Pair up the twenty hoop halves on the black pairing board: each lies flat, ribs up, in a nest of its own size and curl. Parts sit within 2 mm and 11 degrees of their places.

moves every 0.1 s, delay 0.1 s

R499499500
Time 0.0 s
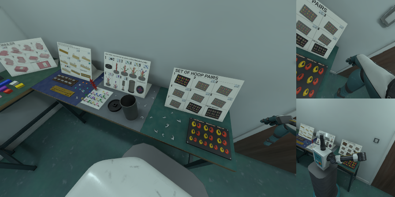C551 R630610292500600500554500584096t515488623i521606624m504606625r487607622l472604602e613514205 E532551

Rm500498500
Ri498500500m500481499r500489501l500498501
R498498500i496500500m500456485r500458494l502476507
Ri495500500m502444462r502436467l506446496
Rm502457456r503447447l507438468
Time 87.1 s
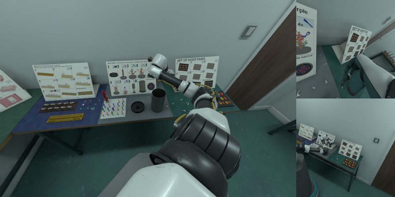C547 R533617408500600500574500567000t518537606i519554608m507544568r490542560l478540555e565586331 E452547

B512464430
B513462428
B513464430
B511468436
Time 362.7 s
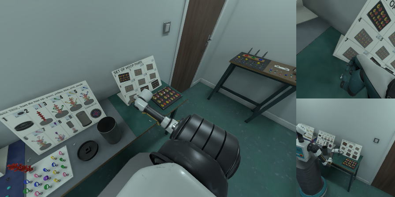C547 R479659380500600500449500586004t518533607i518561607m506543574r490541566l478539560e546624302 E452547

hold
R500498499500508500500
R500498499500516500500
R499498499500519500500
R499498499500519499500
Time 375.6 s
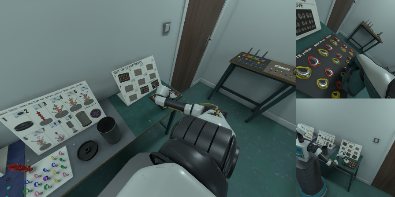C547 R540659390500600501576499565004t517533606i518561608m507543574r490540566l479539560e575598313 E452547

R468480497500486500500
R459481496500484500500
R454482496499483499500
R451483495500482500500
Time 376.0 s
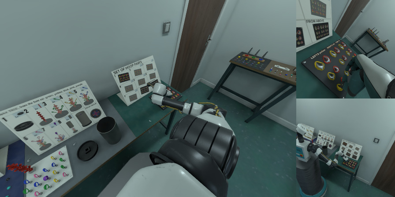C547 R529651389500600501563499578004t517533606i518561608m507543574r490540566l479539560e573600314 E452547

R451484495500481500500
R451484495500481500500
R450484495500481500500
R451484495500482500500
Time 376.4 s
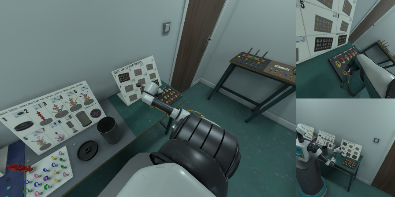C547 R512646388501600500544500590004t517533606i518561608m507543574r490540566l479539560e557614311 E452547

R452484495500481500500
R452484495500481500500
R452484495500481500500
R454484495500482500500
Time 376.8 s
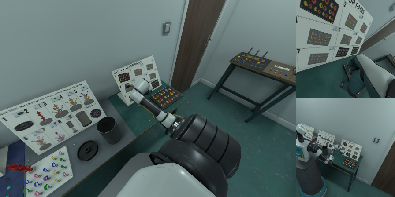C547 R491639386501600500516500599004t517533606i518561608m507543574r490540566l479539560e538622309 E452547

R458485496500484500500
R467488496500488500500
R475491497500491501500
R485494497501494501500
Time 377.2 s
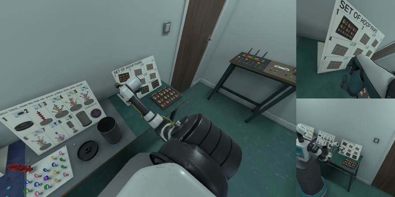C547 R474634385501600500494500600004t517533606i518561608m507543574r490540566l479539560e521624308 E452547

hold
R499498498500499500500
hold
hold
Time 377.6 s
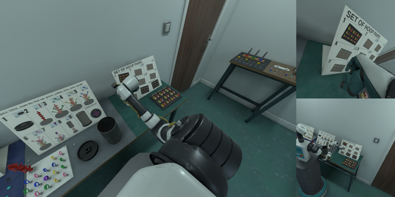C547 R470632384500600500488500599004t517533606i518561608m507543574r490540566l479539560e518624307 E452547

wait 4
R501498498
hold
hold
hold
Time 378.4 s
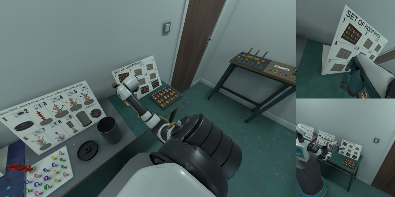C547 R470632384500600500488500599004t517533606i518561608m507543574r490540566l479539560e519624307 E452547

B499501504
B495503516
B490505532
B485507547
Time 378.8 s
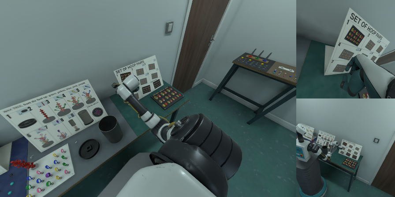C547 R471633384501600500488500599004t517533606i518561608m507543574r490540566l479539560e520624307 E452547

B481509559
B480511565
B479511567
R499499500 B480510564
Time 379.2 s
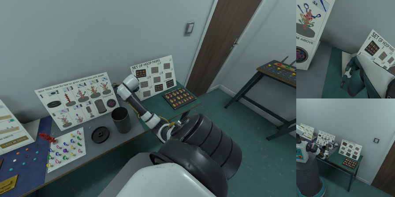C547 R470632384500600500488500599004t517533606i518561608m507543574r490540566l479539560e519624307 E452547

B483509556
B487507544
B491504528
hold
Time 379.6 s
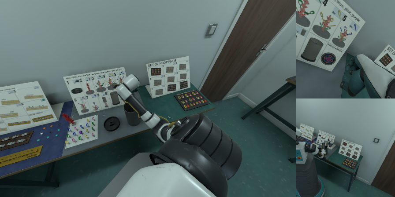C547 R470632385501600500488500599004t517533606i518561608m507543574r490540566l479539560e519624308 E452547

hold
hold
hold
hold
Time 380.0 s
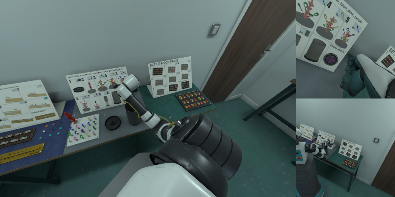C547 R470633384500600500488500599004t517533606i518561608m507543574r490540566l479539560e519624307 E452547

hold
hold
hold
hold
R495500497500498500500
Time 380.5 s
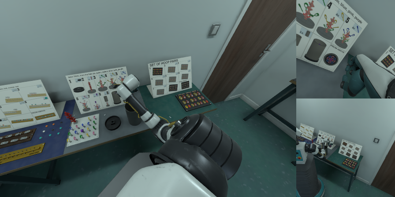C547 R470632384500600500488500599004t517533606i518561608m507543574r490540566l479539560e518624307 E452547

R489502494500495500500
R481505490500491500500
R475508487500488500500
R469510485500485500500
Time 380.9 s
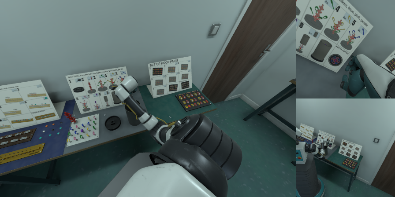C547 R465634382501600500479500598004t517533606i518561608m507543574r490540566l479539560e516625305 E452547

R466511483500483500500
R464512482500482501500
R463513482500481501500
R463513483500482501500
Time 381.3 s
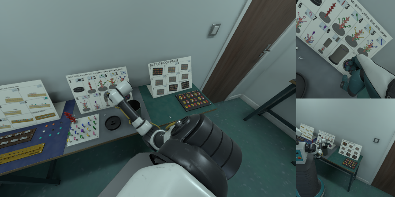C547 R451640376500600500457500590004t517533606i518561608m507543574r490540566l479539560e507627299 E452547

R464513482500482500500
R464512482500482500500
R463512482501481501500
R463513482500482501500
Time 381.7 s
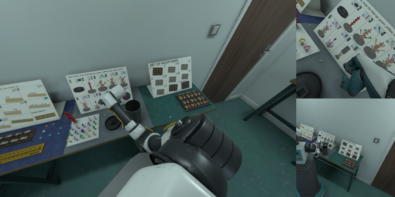C547 R437645369501600500435501576004t517533606i518561608m507543574r490540566l479539560e499626294 E452547

R465514482500482501500
R467514484500483500500
R471515485500484500500
R477515489500487501500
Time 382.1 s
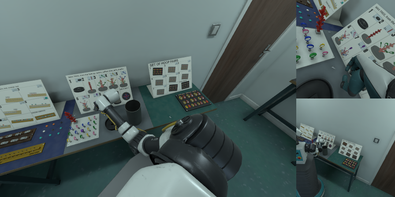C547 R423652363501600500418501558004t517533606i518561608m507543574r490540566l479539560e492624291 E452547

R485515492500490501500
R493511495500493501500
R497505497
R500501499501499500500
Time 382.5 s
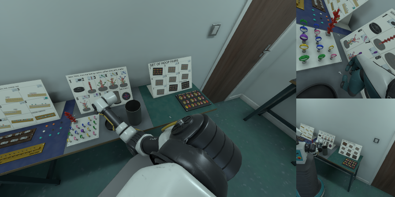C547 R417658360500600500411500546004t517533606i518561608m507543574r490540566l479539560e489623291 E452547

R500499499
R500499498500500500500
hold
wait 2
R499504501
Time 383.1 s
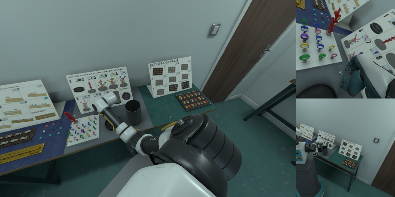C547 R417658360500600500411500546004t517533606i518561608m507543574r490540566l479539560e489623291 E452547

R497510502
R497513503
R498512503
R499510502
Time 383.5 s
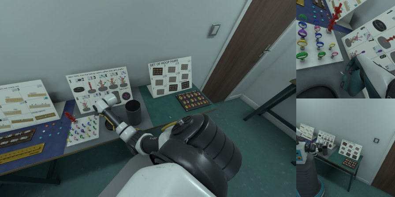C547 R416663361500600500411500546004t517533606i518561608m507543574r490540566l479539560e489622291 E452547

R499507500
R499504499
R500502498500499500500
hold
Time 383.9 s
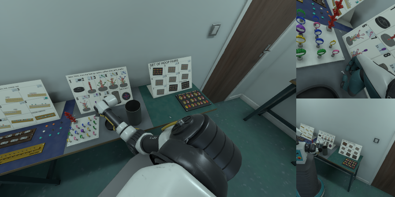C547 R416666362500600500411500546004t517533606i518561608m507543574r490540566l479539560e489622292 E452547

hold
hold
R500499499t500505500i500495500
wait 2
Ri500495500
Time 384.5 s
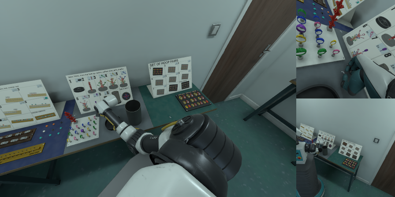C547 R416666362500600500411500546000t517536606i518558608m507543574r490540566l479539560e489622292 E452547

hold
Rt500496500i501495500
Rt500498500i500499500
Rt501501499i501497499m500501499r500500498l500500498
